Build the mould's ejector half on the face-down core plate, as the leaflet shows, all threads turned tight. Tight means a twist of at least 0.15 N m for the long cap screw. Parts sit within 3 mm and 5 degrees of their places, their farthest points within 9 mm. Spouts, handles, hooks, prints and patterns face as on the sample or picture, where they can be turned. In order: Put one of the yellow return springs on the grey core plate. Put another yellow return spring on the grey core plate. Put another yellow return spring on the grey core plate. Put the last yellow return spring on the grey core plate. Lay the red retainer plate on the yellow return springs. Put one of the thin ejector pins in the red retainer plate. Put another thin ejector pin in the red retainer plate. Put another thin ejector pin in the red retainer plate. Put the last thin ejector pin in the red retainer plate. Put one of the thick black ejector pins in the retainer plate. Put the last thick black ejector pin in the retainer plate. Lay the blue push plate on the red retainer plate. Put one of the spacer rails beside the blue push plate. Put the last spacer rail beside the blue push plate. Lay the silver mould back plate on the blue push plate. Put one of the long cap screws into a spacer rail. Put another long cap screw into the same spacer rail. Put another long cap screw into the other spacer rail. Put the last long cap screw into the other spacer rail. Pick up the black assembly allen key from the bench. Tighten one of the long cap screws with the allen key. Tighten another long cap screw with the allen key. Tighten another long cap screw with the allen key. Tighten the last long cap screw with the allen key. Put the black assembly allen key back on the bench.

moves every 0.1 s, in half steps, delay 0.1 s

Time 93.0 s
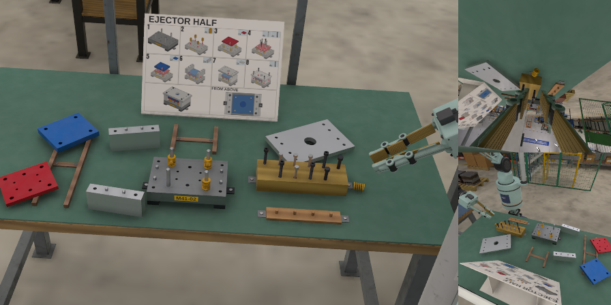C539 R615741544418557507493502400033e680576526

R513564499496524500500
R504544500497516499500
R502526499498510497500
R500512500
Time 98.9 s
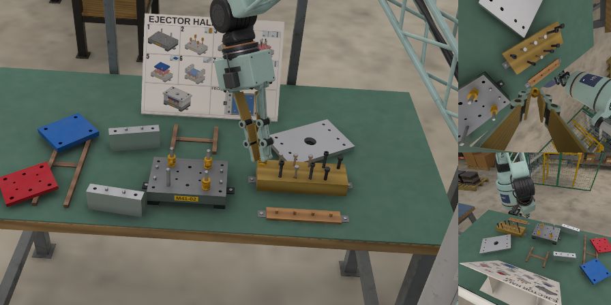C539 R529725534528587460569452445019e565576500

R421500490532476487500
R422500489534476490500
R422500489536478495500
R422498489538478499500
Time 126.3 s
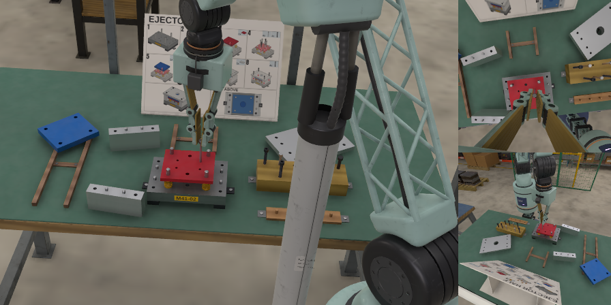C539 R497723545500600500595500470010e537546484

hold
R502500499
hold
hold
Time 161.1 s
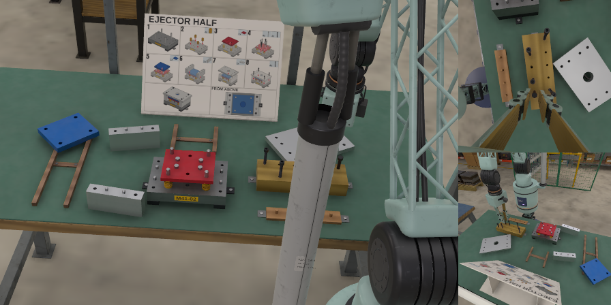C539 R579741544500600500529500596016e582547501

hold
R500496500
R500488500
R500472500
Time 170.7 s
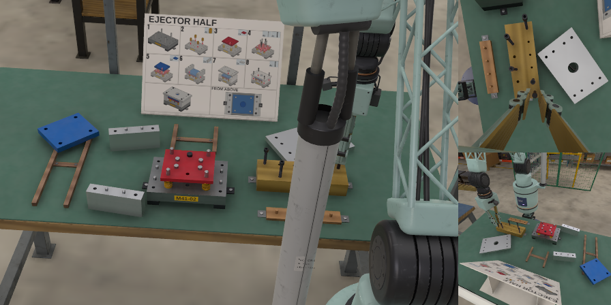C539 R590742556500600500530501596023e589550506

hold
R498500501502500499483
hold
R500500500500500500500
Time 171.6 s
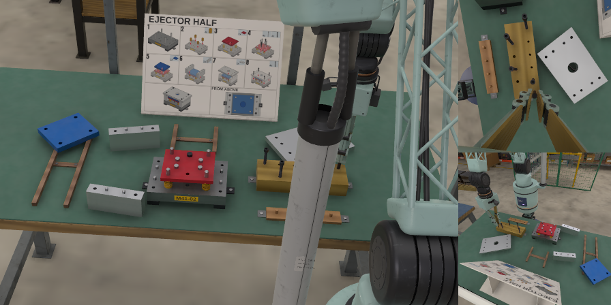C539 R590741556500600500529500596013e589550506

R500478500
R500456500
R498434501
R494412497500498500500
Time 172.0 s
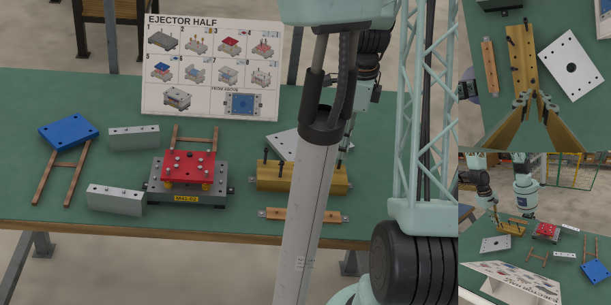C539 R590735556500600500529500596013e589545499

R484402495500494500500
R463404491497492499500
R440418488497494499500
R417444483497494499500
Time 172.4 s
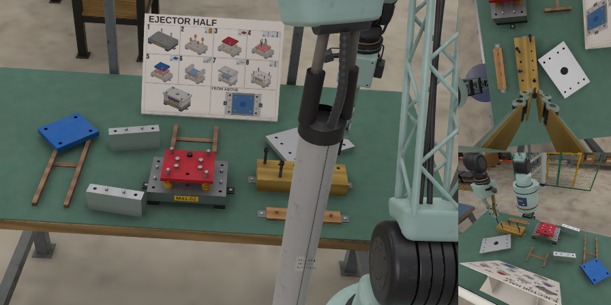C539 R585716555500600501526499597013e585536483

R401468476498492501500
R391490474499492503500
R389500475498492504500
R389506475498494505500
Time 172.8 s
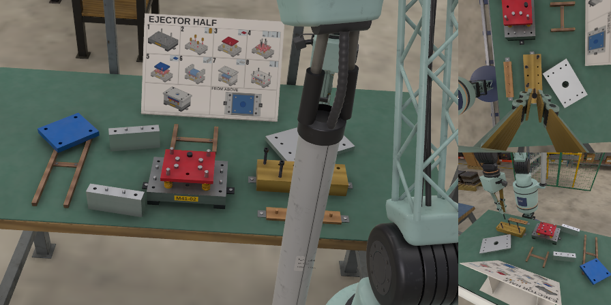C539 R565710551502600501521499598013e575533477

R389506475498494505500
R390506473498492505500
R391506474498492505500
R389508475498492505500
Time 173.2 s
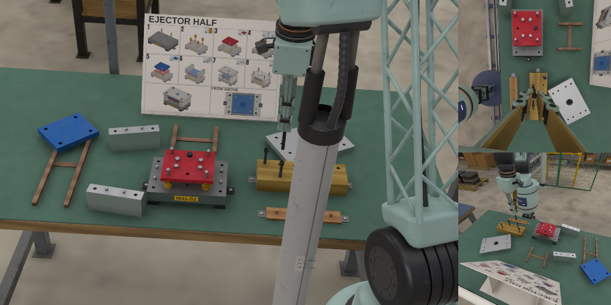C539 R543711545502600501516499599013e564534475

R389508475498494504500
R389508475498494504500
R389506475498492505500
R390506473498492505500
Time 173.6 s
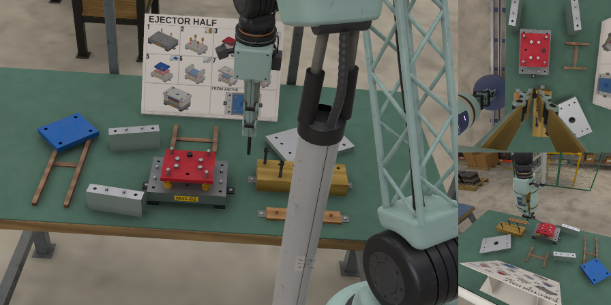C539 R520712541502600500512499599013e552536474

R390506473498494505500
R397508476500494504500
R405506478499494503500
R421504483498494505500
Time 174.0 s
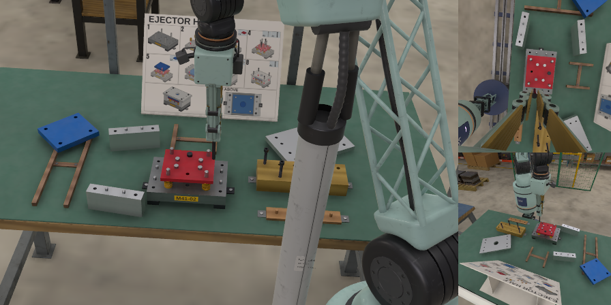C539 R499713535502600501507499600013e541538472

R438504487498496504500
R460506490
R474504494499498503500
R489502497
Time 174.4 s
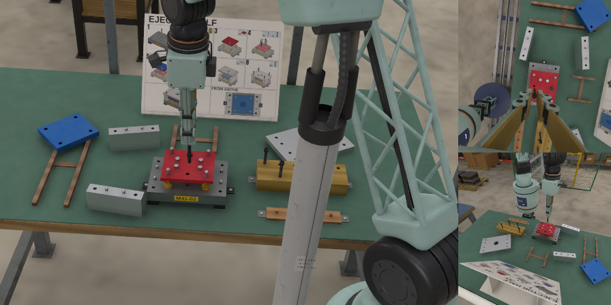C539 R488713533501600500504500600013e536540472

hold
hold
R500500500
hold
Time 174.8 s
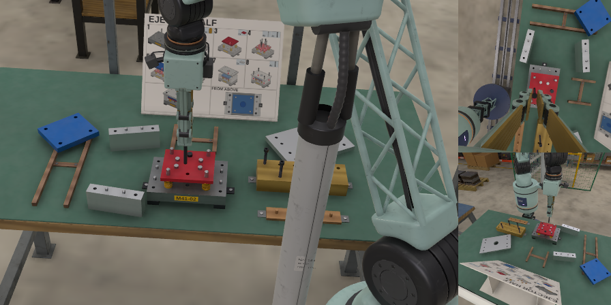C539 R487713533500600500504500600013e536540472

hold
hold
R503512501
R504524500
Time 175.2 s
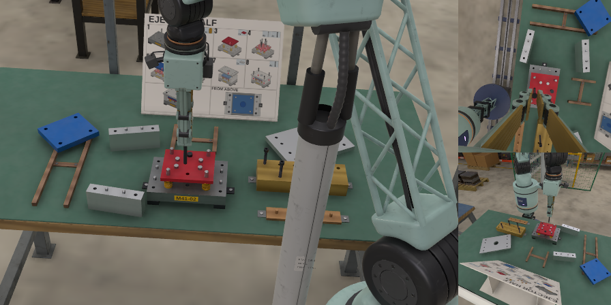C539 R487714533500600500504500600013e536540473

R507534501
R507534501
R504528500
R502518499
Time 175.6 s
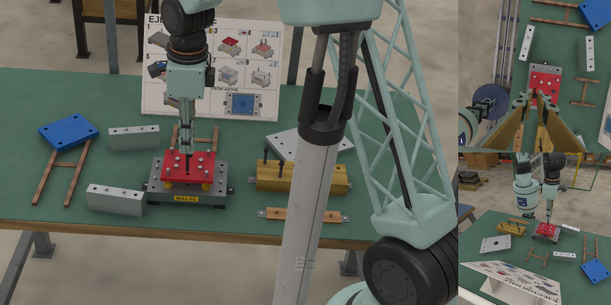C539 R488721533500600500504500600013e533543476

R502508499
R500508500
hold
hold
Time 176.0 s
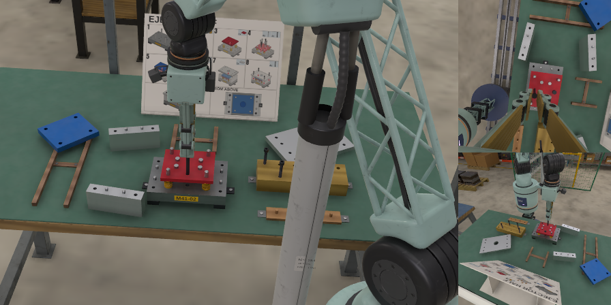C539 R488723533500600500504500600013e533544477

hold
R500510500
R500522500
R500540500
R500552500
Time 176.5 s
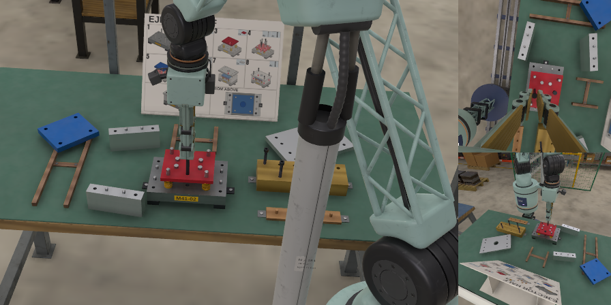C539 R488725533500600500504500600013e531546480

R500556500
R500550500
R500534500
R500520500
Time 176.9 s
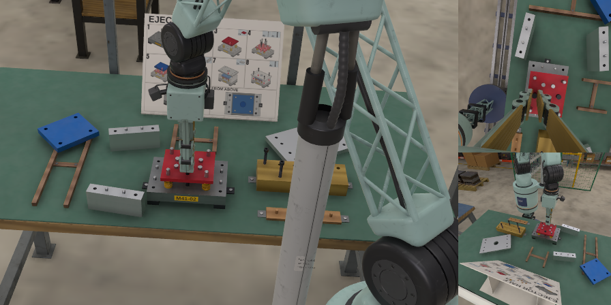C539 R488736533501600500504500600013e526551485

R500508500
hold
hold
R500500500500500500510
R500500500
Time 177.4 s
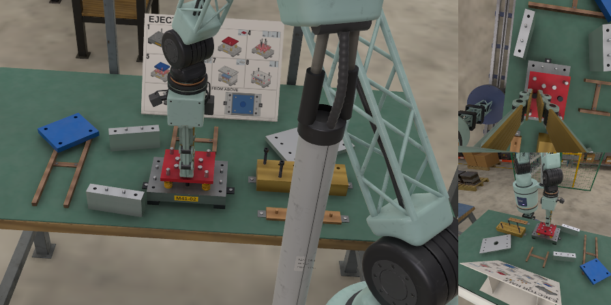C539 R488738533500600500504500600013e526552486

hold
hold
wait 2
R500496500
R500484500
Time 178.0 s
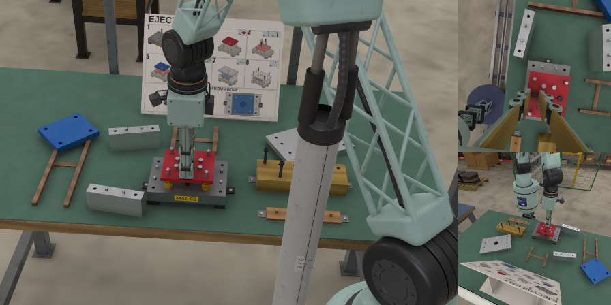C539 R488738533500600500504500600024e526552486

R500472500
R500468500
R500474500
R500484500
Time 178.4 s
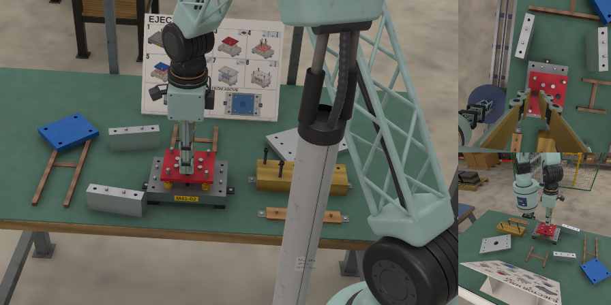C539 R488733533500600500504500600024e528548482

R500494500
hold
hold
R498488501500498500540
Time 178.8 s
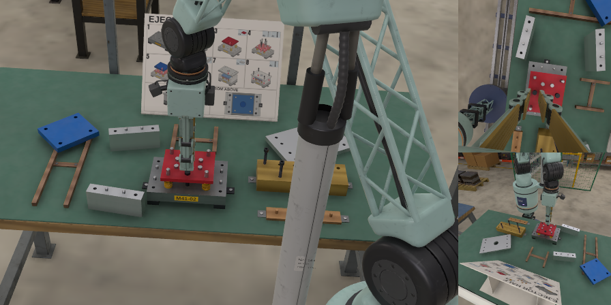C539 R488731533500600500504500600024e529548482

R493476504500496500540
R478472515500492500540
R460482527500488500540
R435500544500484500540
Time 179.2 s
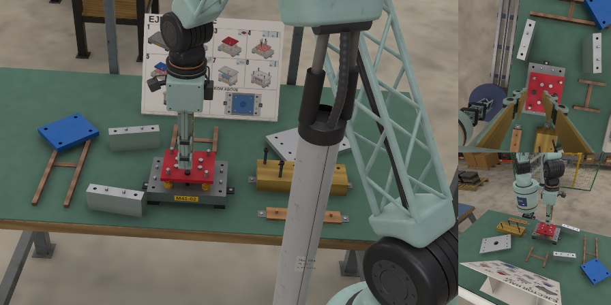C539 R486727535500600500500500600058e529547481

R419514555500480500540
R407524564500478500540
R406524565501478502538
R405522563502478503500
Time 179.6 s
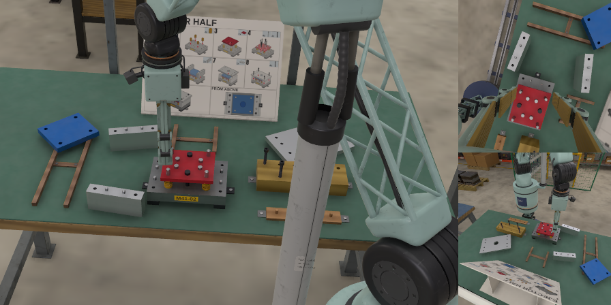C539 R469730546501600499486501599115e517558489

R405524563502478503500
R406526565504478502500
R406524565505478504500
R405522563505478504500
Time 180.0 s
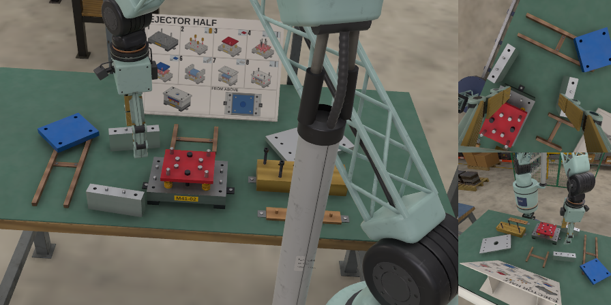C539 R450734559502600499470502595132e506572497

R404524566503478505500
R404526566503478505500
R405524568503478505500
R404524566505478504500
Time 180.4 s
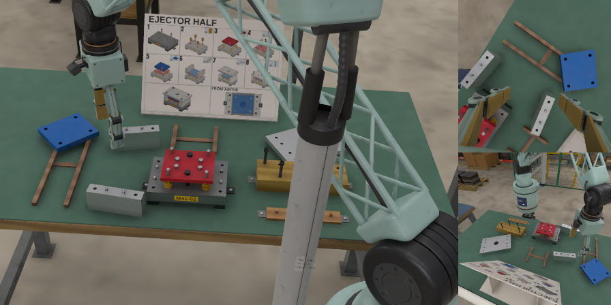C539 R430739572502600498455502589132e495589505

R404524566505478504500
R408524561505478504500
R415522557503480505500
R429520549503484505500
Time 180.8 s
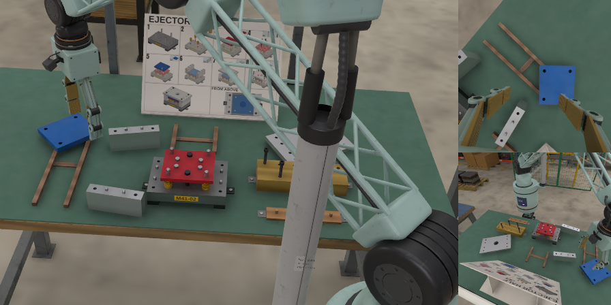C539 R412743584502600498442503581132e484610511

R443516541505488504500
R462510526505492504500
R477506516505494504500
R490504510
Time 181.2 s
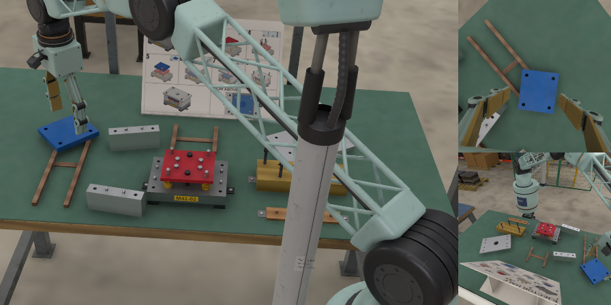C539 R401746591502600499435502576132e479623514

hold
hold
hold
hold
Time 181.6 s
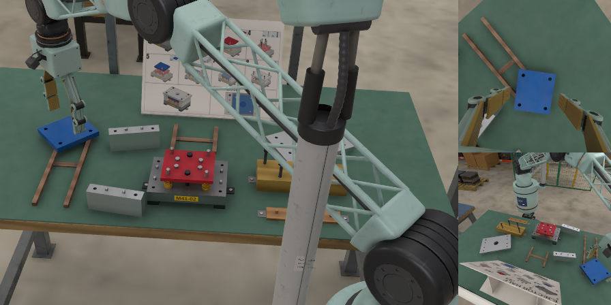C539 R400746592500600500435500576132e480622514

R500512500
R500526500
R500544500
R500550500
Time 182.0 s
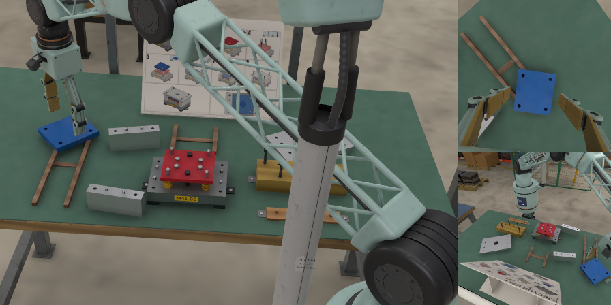C539 R400750592500600500435500576132e479625515

R500542500
R500526500
R500510500
hold
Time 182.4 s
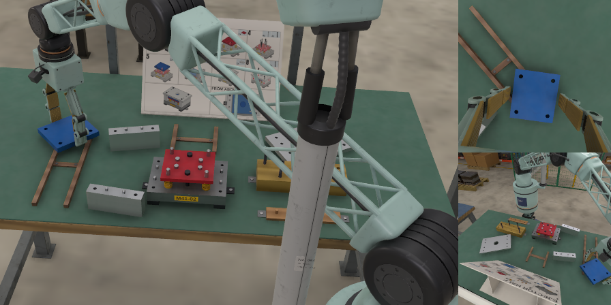C539 R400757592500600500435500576132e478628515

R500502500
hold
R500500500500500500472
hold
hold
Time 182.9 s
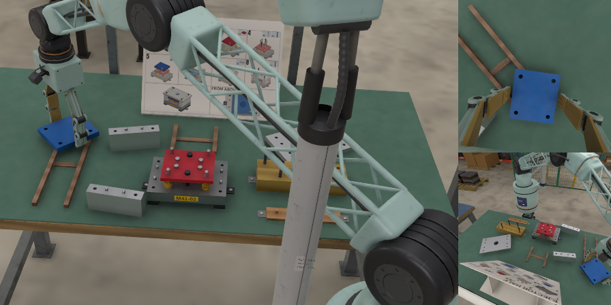C539 R400757592500600500435500576132e478628515

hold
hold
hold
R500498500
R500486500
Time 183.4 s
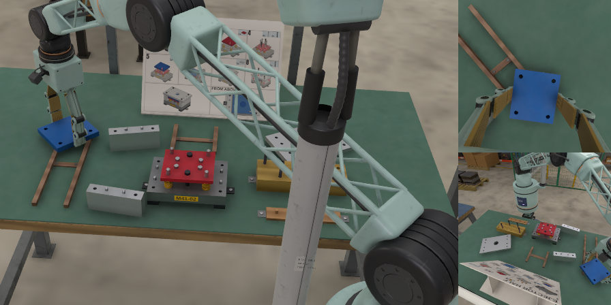C539 R400757592500600500435500576115e478628515

R500466500
R502432499500506500500
R505406497500514500500
R516390491500518500500
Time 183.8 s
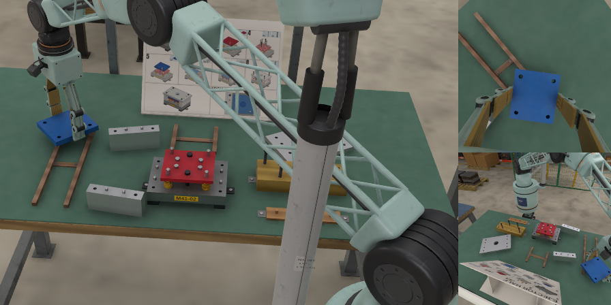C539 R401746592500600501438500579115e480621514

R531392482500520500500
R556410468497520499500
R575432458497520499500
R589462450497520499500
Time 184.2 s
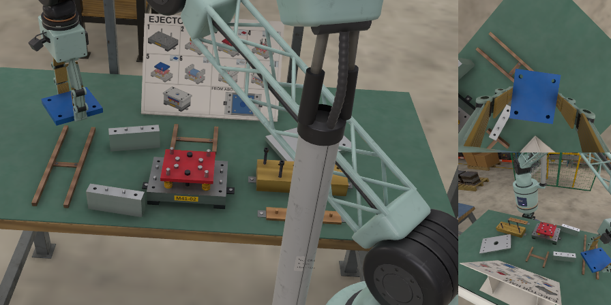C539 R411729586499600501450498587115e489599508

R596480446498520497500
R599494444497518495500
R597498445495518496500
R599500444495520496500
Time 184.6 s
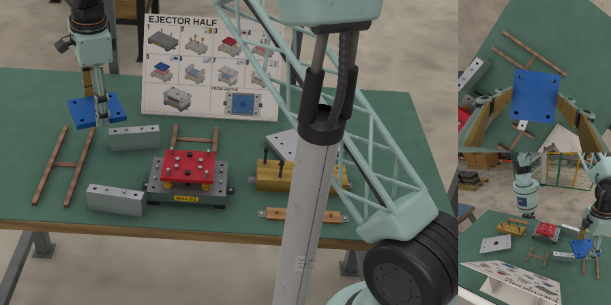C539 R430727575499600502463498593115e500580501

R599500444495520496500
R596500443495520496500
R596500443495520496500
R599502444495520496500
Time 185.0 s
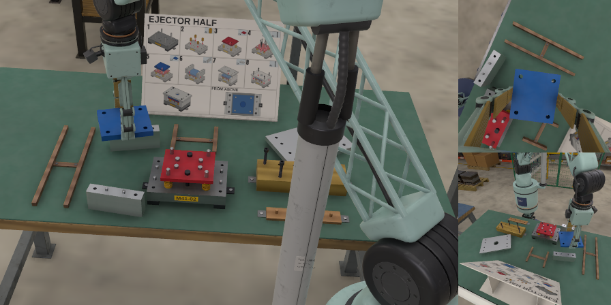C539 R451728563499600501477498597115e511567495

R600502446498520497500
R597500445498520497500
R596500443495518496500
R592500448495518496500
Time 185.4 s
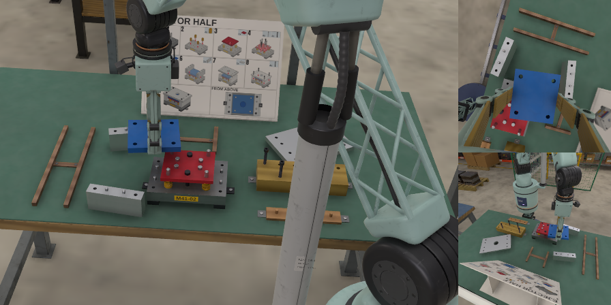C539 R471729552498600502491498600115e522556490

R584502453495518496500
R570498461498514497500
R556500468498510497500
R537498479498508497500
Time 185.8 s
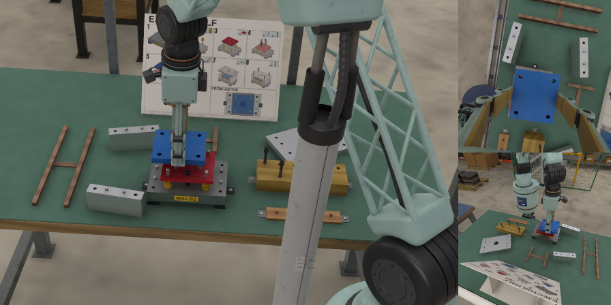C539 R486730544499600501502499600115e529550486

R521498488
R509498495
hold
hold
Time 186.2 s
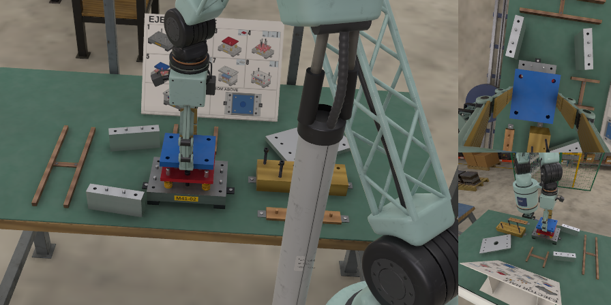C539 R489730542500600501504499600115e530550486

hold
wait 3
R502510499
R502524499
R500528500
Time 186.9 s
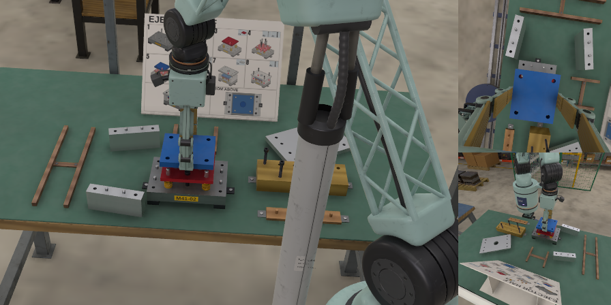C539 R489732542500600501504499600115e529551487

R500522500
R502516499
R500520500500500500500
R500516500
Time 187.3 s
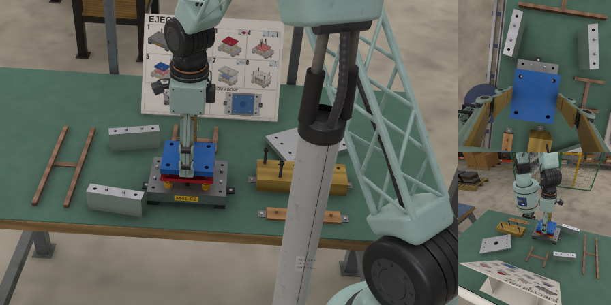C539 R489737542500600501504499600116e527554490

R500510500
hold
hold
R500502500500500500540
